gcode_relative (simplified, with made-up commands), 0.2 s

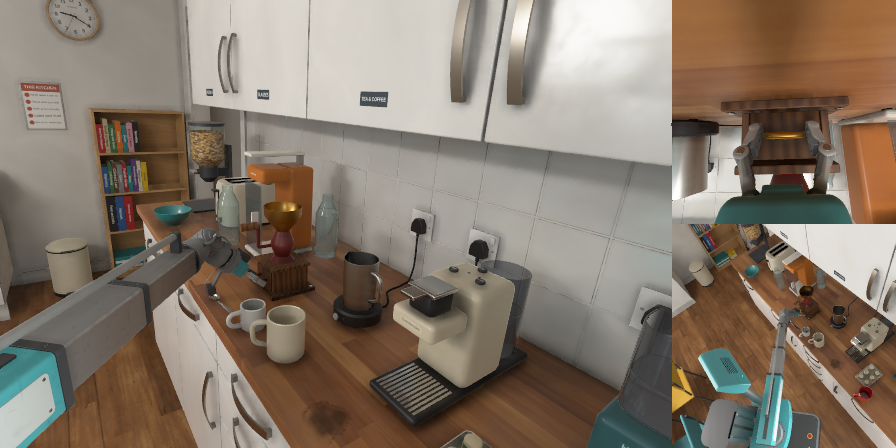R 117 922 38, 53 52 -67, -70 71 0, 46. Camera 481 -9 531, -15 94 -31, 98 18 5

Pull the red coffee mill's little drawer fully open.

G91 G1 X-13.0 Y-12.5 Z0.0 A0.0 B0.0 C0.0 S35.0
